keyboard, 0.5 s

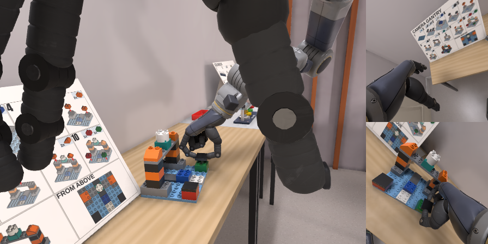R 34 261 586, 1 100 0, -96 0 26, 17, tips 17 23 107, 17 66 108, 6 45 62, -10 43 56, -22 42 51. L -18 37 90, 0 100 0, 98 0 -21, 96, tips 15 12 123, 21 -106 124, 4 -106 125, -13 -107 122, -28 -104 102. Base. Camera 296, -1 26 97, 100 5 0

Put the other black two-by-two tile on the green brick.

R> a2 f1 s4 e1 x15
